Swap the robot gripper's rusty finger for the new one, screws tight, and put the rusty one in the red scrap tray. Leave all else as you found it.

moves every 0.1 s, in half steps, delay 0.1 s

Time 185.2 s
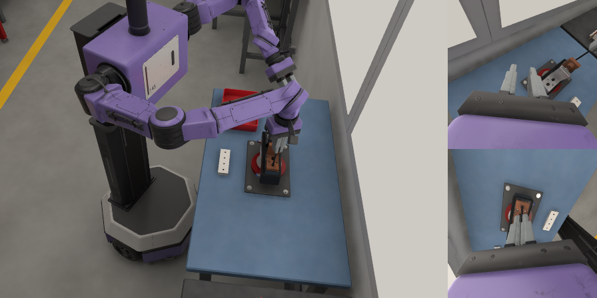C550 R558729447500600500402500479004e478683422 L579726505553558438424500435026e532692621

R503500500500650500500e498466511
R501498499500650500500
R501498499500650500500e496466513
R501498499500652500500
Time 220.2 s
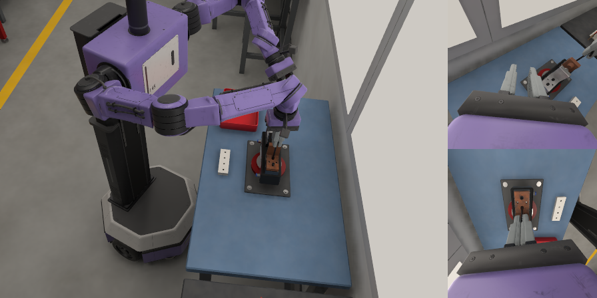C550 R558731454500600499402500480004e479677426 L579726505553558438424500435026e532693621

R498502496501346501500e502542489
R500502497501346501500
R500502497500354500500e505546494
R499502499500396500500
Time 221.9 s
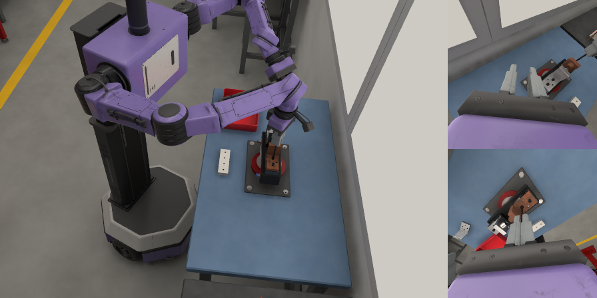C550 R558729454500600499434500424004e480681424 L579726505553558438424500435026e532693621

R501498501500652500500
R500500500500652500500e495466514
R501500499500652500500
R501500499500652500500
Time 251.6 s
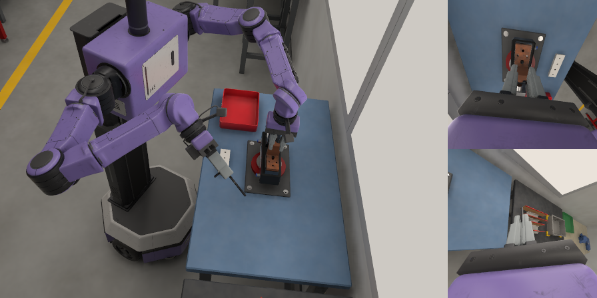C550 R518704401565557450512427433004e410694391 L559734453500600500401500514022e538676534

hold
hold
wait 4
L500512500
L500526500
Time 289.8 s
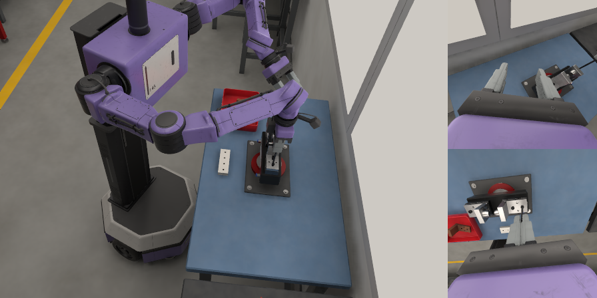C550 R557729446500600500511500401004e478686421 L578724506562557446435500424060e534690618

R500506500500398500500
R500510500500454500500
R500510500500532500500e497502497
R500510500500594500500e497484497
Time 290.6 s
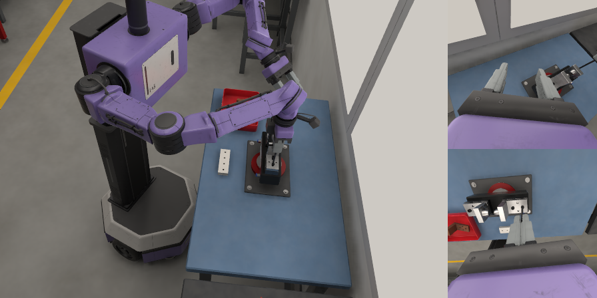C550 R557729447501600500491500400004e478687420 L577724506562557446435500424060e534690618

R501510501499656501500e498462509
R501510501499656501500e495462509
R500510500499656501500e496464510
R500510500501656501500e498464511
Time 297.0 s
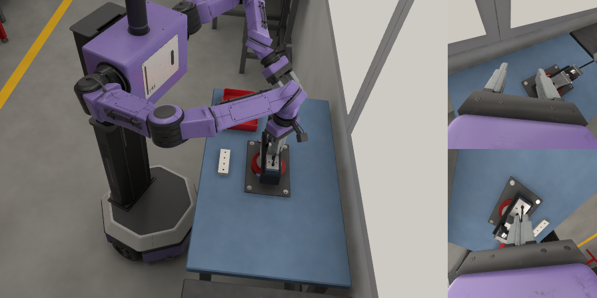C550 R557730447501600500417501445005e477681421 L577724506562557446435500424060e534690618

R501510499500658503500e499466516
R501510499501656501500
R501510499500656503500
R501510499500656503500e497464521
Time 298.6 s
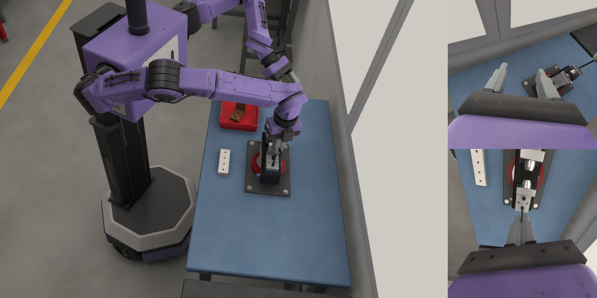C550 R558730447500600500597500525005e476658438 L577724506562557446435500424060e534690618

hold
hold
hold
R500500497
R500488497499496501500
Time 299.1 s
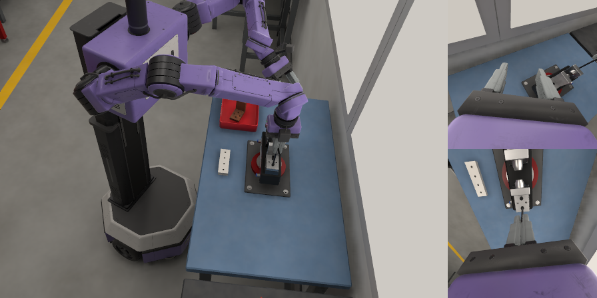C550 R558730447500600500600500501004e476656440 L577724506562557446435500424060e534690618

R500478497499458501500
R501466499500412500500
R500462500500378500500e496514469
R500464500500364500500
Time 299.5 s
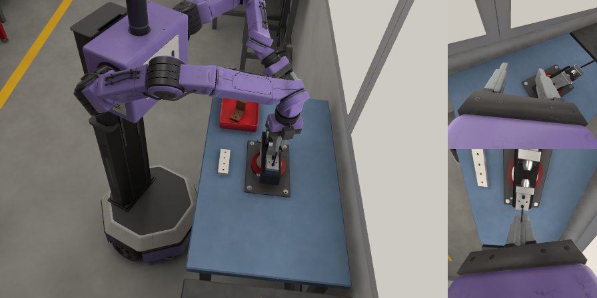C550 R558726446500600500595500531004e475656439 L578724506562557446435500424060e534690618

R501474499500360500500
R503486500500360500500
R501496501500360500500e504530471
R500500503500360500500
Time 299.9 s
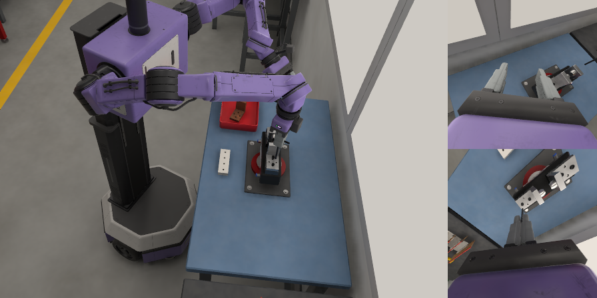C550 R558722446500600500543500590004e475659434 L578724506562557446435500424060e534690618

R499500501500358500500
R497500500500358500500e504534474
R499502501500358500500
R499500501500360500500
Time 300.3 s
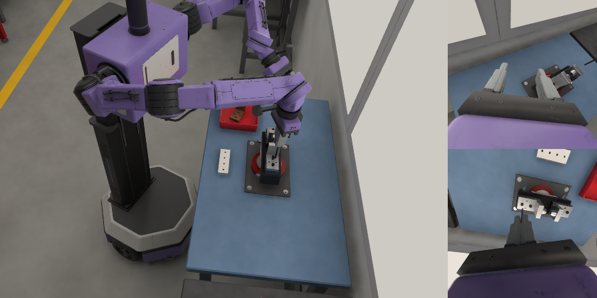C550 R558722447500600500462500592004e476665429 L578724506562557446435500424060e534690618

R499500501500360500500e505534480
R499500501500360500500
R497502500500360500500
R499500499500360500500e503536484
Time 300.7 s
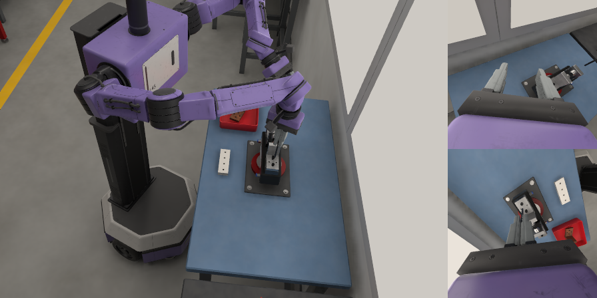C550 R558722447500600500406500535004e477670426 L578724506562557446435500424060e534690618

R499500499500358500500
R499500499500358500500e506542487
R499500499500358500500
R499500499500360500500
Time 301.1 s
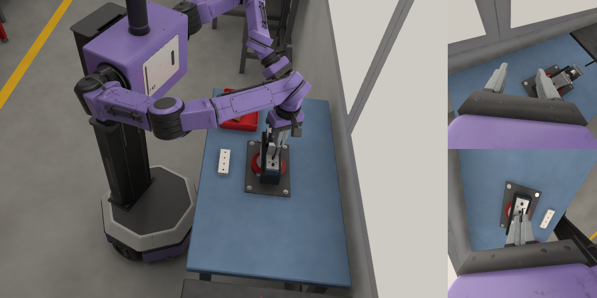C550 R557722447500600500411500454004e477676423 L578724506562557446435500424060e534690618

R499500499501360499500e505538491
R499500499501360499500
R499500499500360500500e504542496
R500500497500360500500
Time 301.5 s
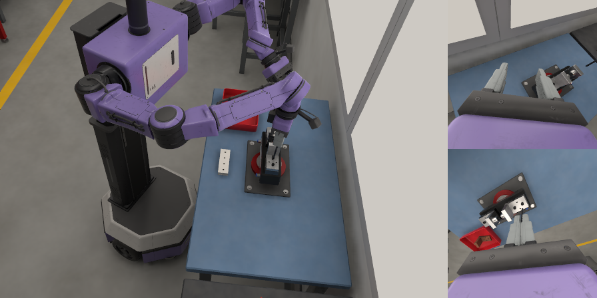C550 R557722447500600500474500403004e478683422 L578724506562557446435500424060e534690618

R501502499500358500500e507542504
R501502499500366500500
R500506500500404500500
R499508499
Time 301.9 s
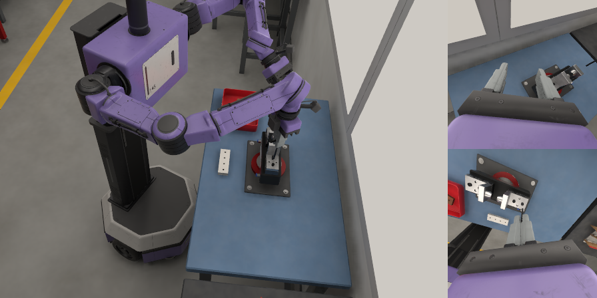C550 R557722446500600500552500414004e480689422 L578724506562557446435500424060e534690618

R499508499
hold
hold
hold
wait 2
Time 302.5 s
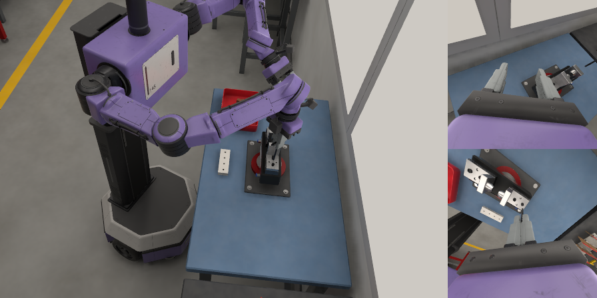C550 R557723446500600500562500422004e480691422 L578724506562557446435500424060e534690618

R500500500500498500500
hold
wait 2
R501506501500506500500
R501514501500510500500
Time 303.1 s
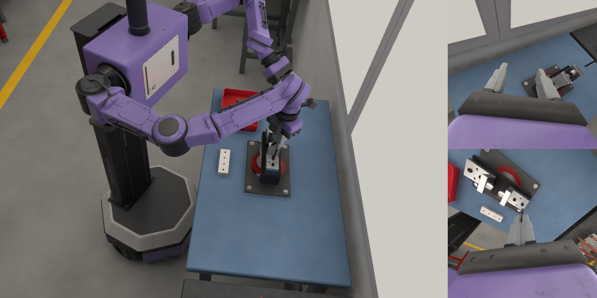C550 R557723446500600500563500422004e480691422 L578724506562557446435500424060e534690618

R503524503499516499500
R504530504499518499500e499520499
R503530503499516499500e503520500
R501526501500510500500
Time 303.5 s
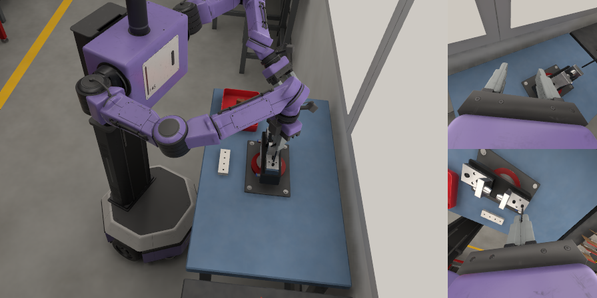C550 R558727447500600500557500418004e480693422 L578724506562557446435500424060e534690618

R500518500
R500514500500508500500
R500506500500534500500
R500504500500562500500
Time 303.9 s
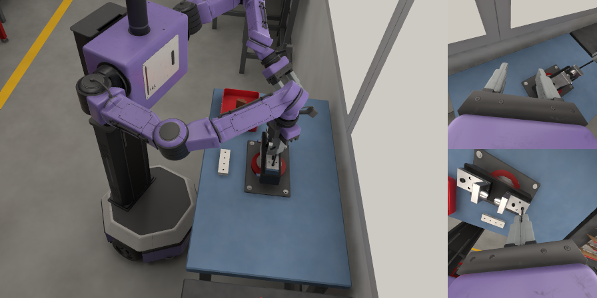C550 R558730447500600500553500415004e480695422 L578724506562557446435500424060e534690618

R500502500500558500500
hold
hold
hold
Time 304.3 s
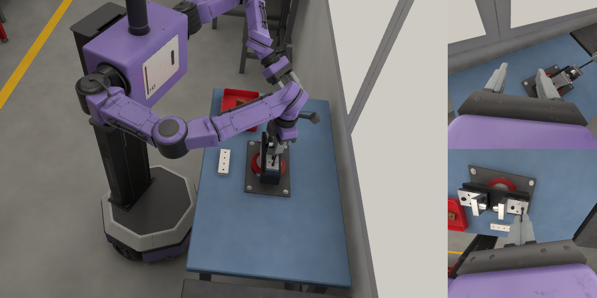C550 R558731447500600499526499403004e480692422 L578724506562557446435500424060e534690618

hold
R500502500500546500500e500498500
R500502497500594500500
R500502497500630500500
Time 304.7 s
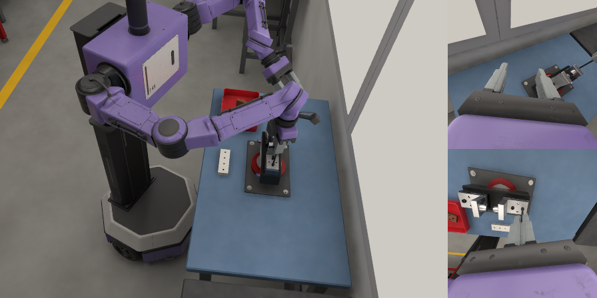C550 R558731447500600499520499402004e480692422 L578724506562557446435500424060e534690618

R500502497500642500500e491466498
R499502499500644500500
R497502497500644500500e493468499
R497502497500644500500
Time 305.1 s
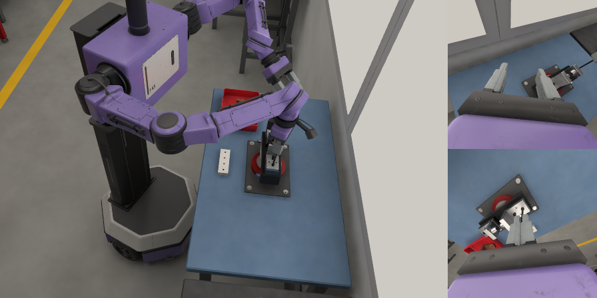C550 R558731446500600499444499417005e479687421 L578724506562557446435500424060e534690618

R497502497501644501500e494468503
R497502500501644501500
R497502500501644501500e496468507
R497502500500644500500
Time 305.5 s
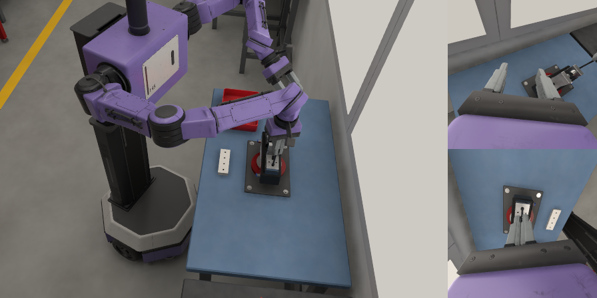C550 R558731446500600500401500487005e477681422 L578724506562557446435500424060e534690618

R499502501500644500500e496466510
R499502501499644501500
R499502501500644503500e497466516
R499502501501644501500
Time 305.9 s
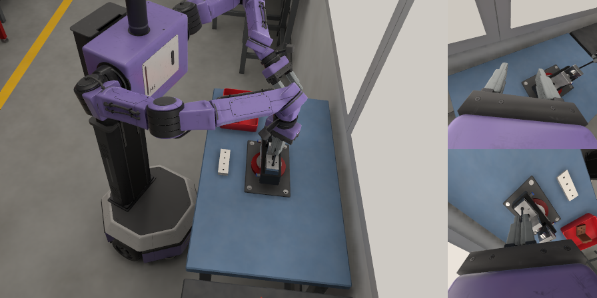C550 R557731446500600500425500566004e477674423 L578724506562557446435500424060e534690618

R499502501501644501500e495466517
R497502503500644500500
R499502504499644501500e498468526
R500502503500644503500
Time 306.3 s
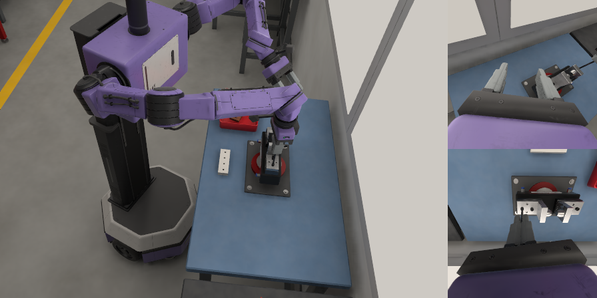C550 R557731447500600501499499600004e476668426 L578724506562557446435500424060e534690618

R500502503501644501500
R501502501501644501500e499470531
R501502501500644500500
R501502501500644500500e502476531
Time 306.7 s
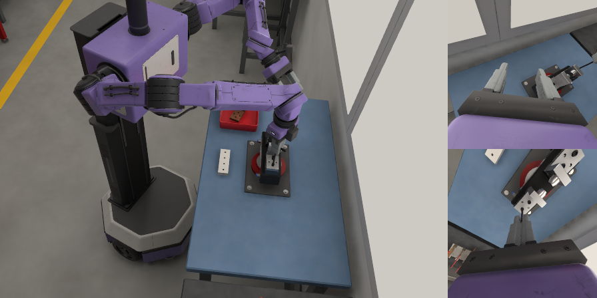C550 R557731447500600500575500567005e476662431 L578724506562557446435500424060e534690618

R501502501500636500500
R501502501500596500500
R501502501500552500500
hold
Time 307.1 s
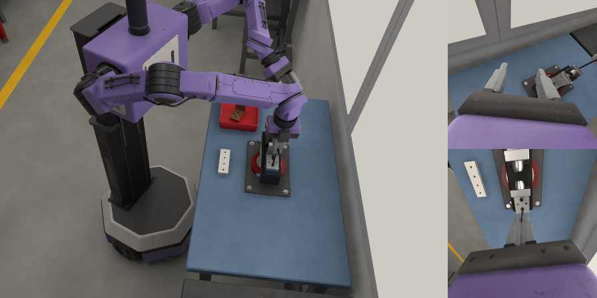C550 R558731447501600500600499495004e476658437 L578724506562557446435500424060e534690618

hold
R500502500
hold
R500498500500494500500
R500490500500488500500
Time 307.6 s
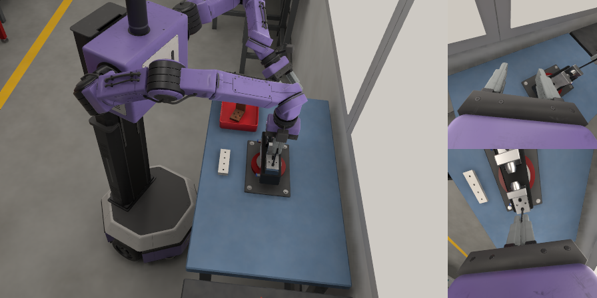C550 R558731447501600500599499487004e476658438 L578724506562557446435500424060e534690618

R500486500500460500500
R497488500500418500500
R497494500500378500500e498524466
R497500500500358500500
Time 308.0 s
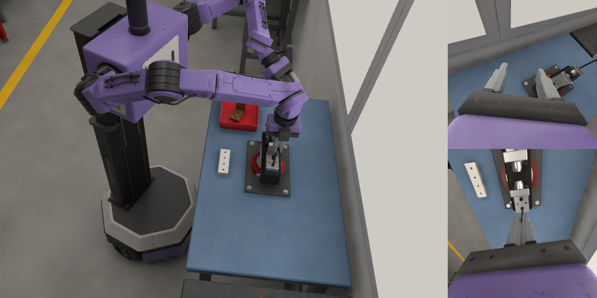C550 R558729447501600500600499507004e476658436 L578724506562557446435500424060e534690618

R498500496501352501500
R498500496500350500500e502534464
R499500499500348500500
R499500499500348500500e503540467
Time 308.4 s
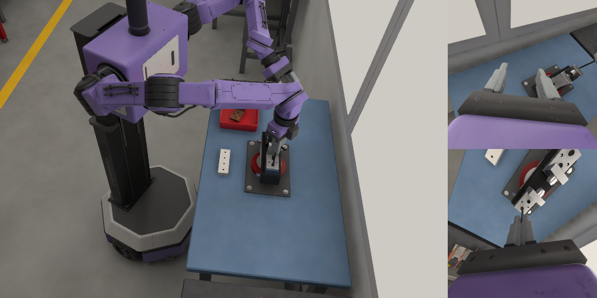C550 R557729447500600501561499580004e476663430 L578724506562557446435500424060e534690618

R499500499500350500500
R500500497500350500500
R501500496500350500500e502540480
R501500496500348500500
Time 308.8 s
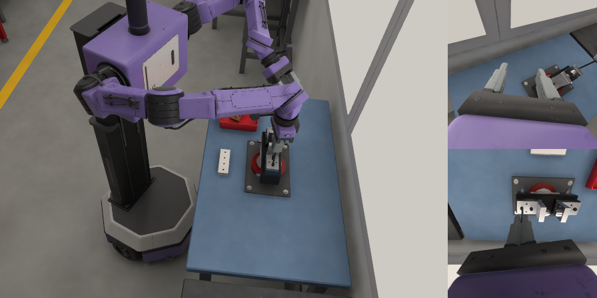C550 R557729447499600501476499597004e476669426 L578724506562557446435500424060e534690618

R501502499500348500500e506544484
R503502497499348499500
R501502499500350500500e505542488
R503500500500350500500
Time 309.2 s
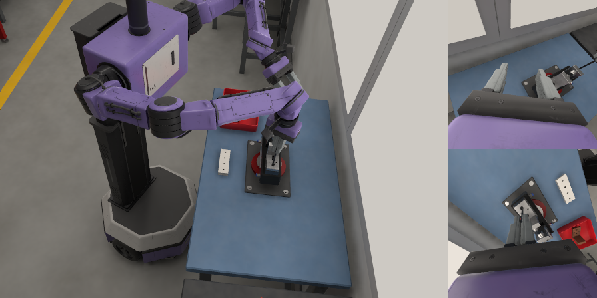C550 R557729446499600500409499542004e477676423 L578724506562557446435500424060e534690618

R503500500500348500500e505540494
R501500501501348499500
R501500501501348499500e507542495
R501500501500350500500
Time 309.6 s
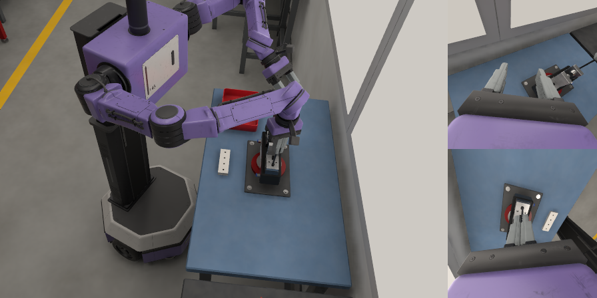C550 R558729446499600500410499456004e478683422 L578724506562557446435500424060e534690618

R501502501500350500500e507542501
R500502503500348500500
R500502503501348499500e509542502
R500500503501348499500
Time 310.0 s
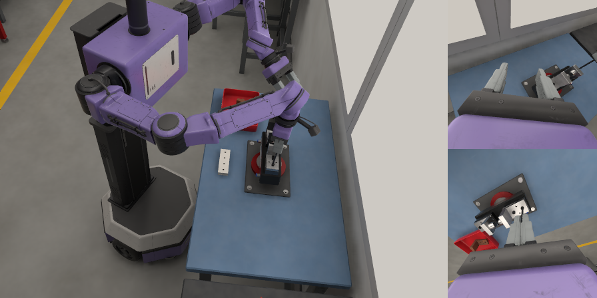C550 R558730446500600500477500403004e479689422 L578724506562557446435500424060e534690618

R500504503500376500500
R499508501499422499500
R500510500500494500500e501514501
R499508499500566500500e494498495
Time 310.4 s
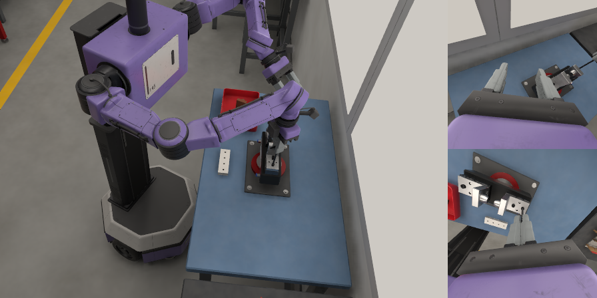C550 R558730447500600500549500413004e480695422 L578724506562557446435500424060e534690618

R500506497500618500500e496476496
R500502497500644500500
R500502497500652500500e493460496
R499502499501652501500 L500500500
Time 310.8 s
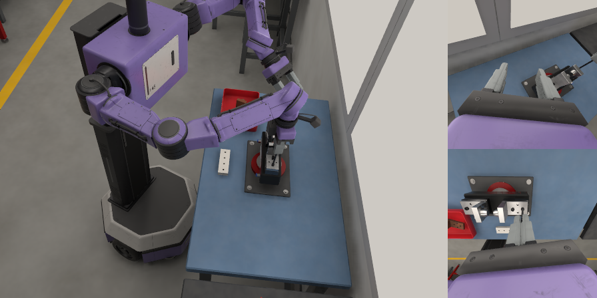C550 R558731447501600500511500401005e479692421 L578724506562557446435500424060e534690618

R497502497501652501500e496468499
R497502497501652501500
R496502499501654501500
R497502500500654503500e496462507
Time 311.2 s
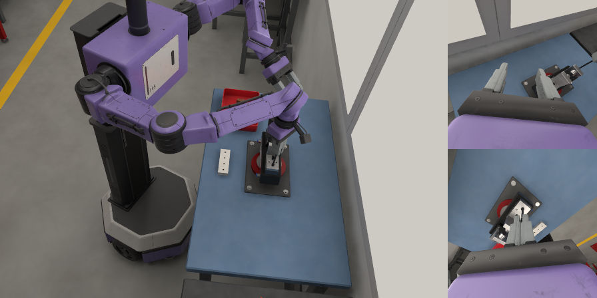C550 R558731446500600500422500438005e478686421 L578724506562557446435500424060e534690618

R497502500500654503500
R497502500500652503500e495466509
R497502500500652500500
R497502500500652500500e495466509
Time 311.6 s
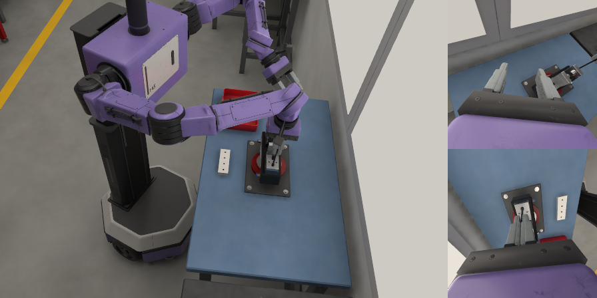C550 R557731446500600500403500523005e477679422 L578724506562557446435500424060e534690618

R497502503500652500500
R497502503500652503500
R497502503500652503500e498462523
R499502501500654503500
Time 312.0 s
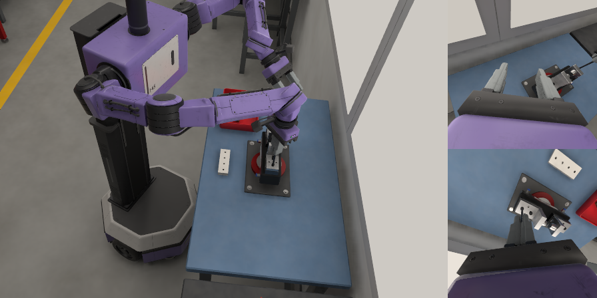C550 R557731447501600500457500590005e476672424 L578724506562557446435500424060e534690618

R500502503501654501500e498468523
R500502503501654501500
R500502503501652501500e500468527
R500502503501652501500
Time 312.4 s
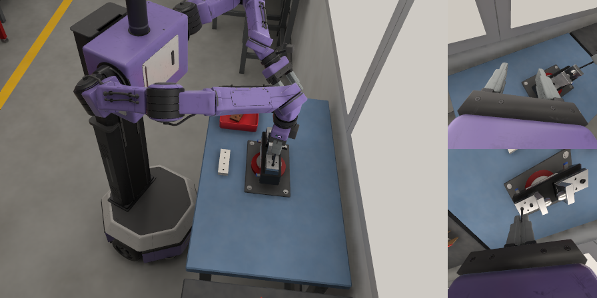C550 R557731447500600500544499590005e476666428 L578724506562557446435500424060e534690618

R501502501500652500500e502470534
R501502501500652500500
R501502501500626500500
R501502501500578500500
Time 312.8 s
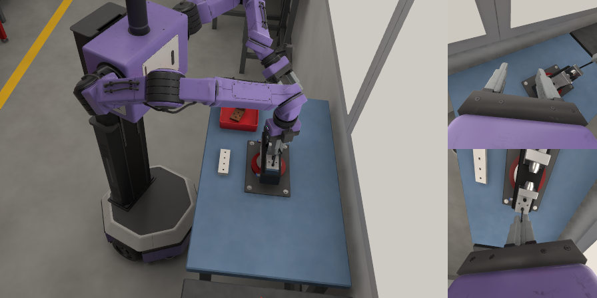C550 R557731447501600500598499522005e476660434 L578724506562557446435500424060e534690618

hold
hold
hold
hold
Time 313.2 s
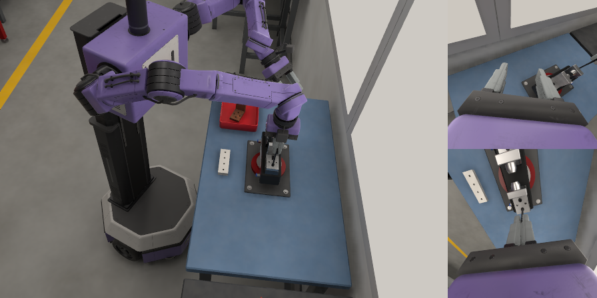C550 R558731447501600500599499487004e476658437 L578724506562557446435500424060e534690618

R500494500501494501500
R500488500501480501500
R500486500500440500500e499512480
R497490500500396500500e498520469
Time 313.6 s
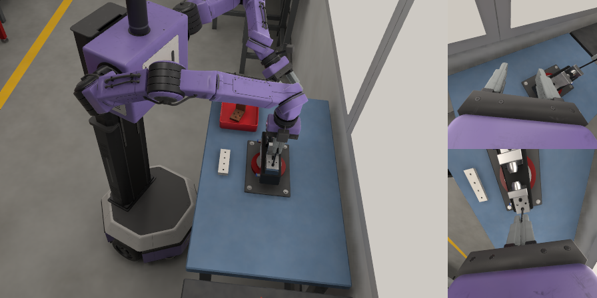C550 R558730447500600501600500493004e476658437 L578724506562557446435500424060e534690618

R496496499500364500500e499528462
R497498497500352500500
R498502496500350500500e501534466
R499502499500350500500
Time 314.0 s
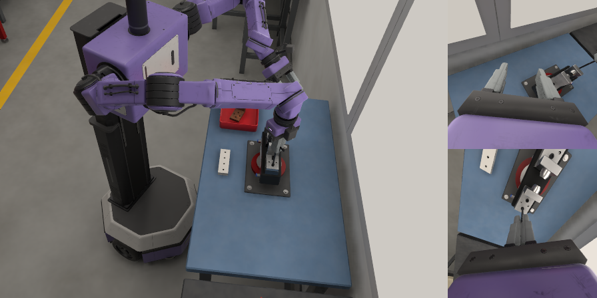C550 R557729447500600501583500556004e476662431 L578724506562557446435500424060e534690618

R499500499500350500500e503538470
R499500499500348500500
R500500497500348500500e503540476
R501500496500348500500
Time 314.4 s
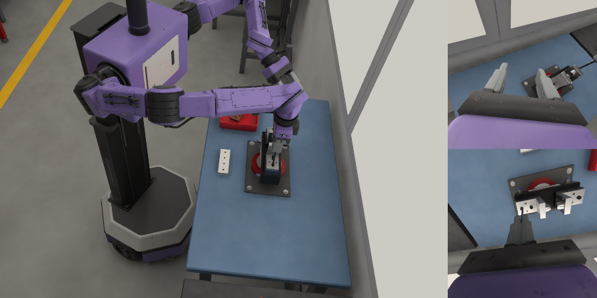C550 R557729447499600500498500600004e476668426 L578724506562557446435500424060e534690618

R501500496500350500500e503542481
R503500497500350500500
R501502499500350500500
R501500499500348500500e507540490
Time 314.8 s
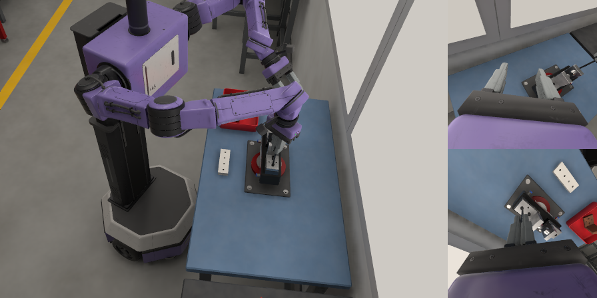C550 R557729446499600500421499562004e477675423 L578724506562557446435500424060e534690618

R501500499500348500500
R503500500501348499500e504544490
R503502500501350499500
R501502501501350499500e507542495
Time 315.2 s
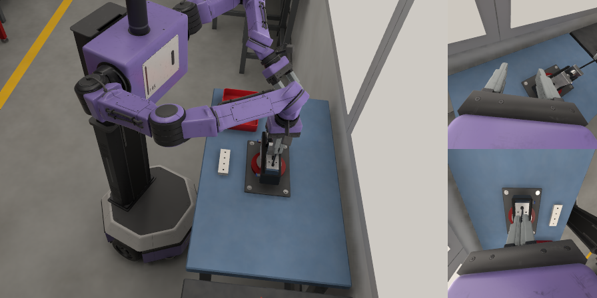C550 R558729446499600500403499477004e478681422 L578724506562557446435500424060e534690618

R501500501499348499500
R501500501499348499500e504542498
R500500503500348500500
R500502503500350500500e506540503
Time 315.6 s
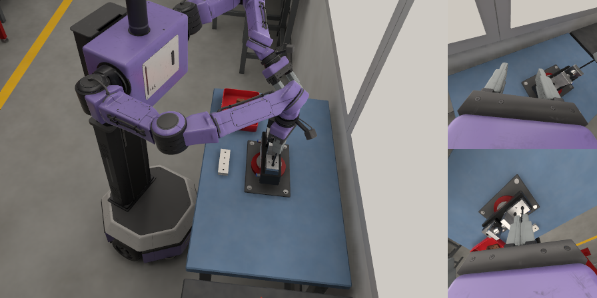C550 R558730446500600499456500410004e479688421 L578724506562557446435500424060e534690618

R500502503500350500500
R500502503500356500500e507540507
R499506501500398500500
R500510500500454500500
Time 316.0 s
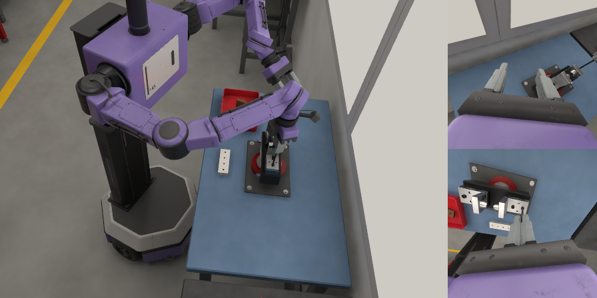C550 R558730447500600500540500408004e480694422 L578724506562557446435500424060e534690618

R500510500500528500500
R499508499500588500500e498486496
R500504497500626500500e493472493
R500502497501640501500
